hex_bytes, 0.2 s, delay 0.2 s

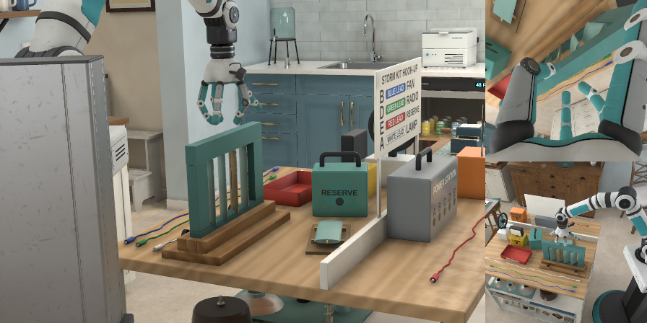R -55 311 1920, 0 100 0, -89 0 46, 45, tips 0 -31 147, 112 -36 130, 18 25 146, -18 25 146, -111 -36 130. Base. Camera 620, -1 21 98, 100 4 0

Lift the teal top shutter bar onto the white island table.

7F780C8DD8187EF800B5D800800800800800800800800800800800800800800800800800800
